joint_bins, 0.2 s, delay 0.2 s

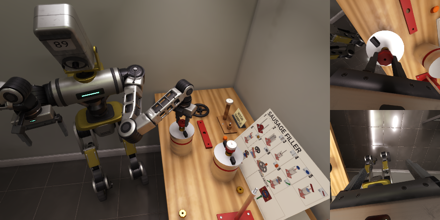R joints 136 50 -99 122 -51 97 -107, 295 -171 363, 0 0 -100, 0 -100 0, 110. L joints 70 -23 63 131 -88 -115 -159, 278 379 206, -1 0 -100, 83 56 0, 38. Torso joints 383. Base. Camera 864 66 891, -69 26 -67, 37 93 -1

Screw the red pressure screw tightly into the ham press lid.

128 128 128 128 128 128 128 255 128 128 128 128 128 128 128 60 128 128 128 128
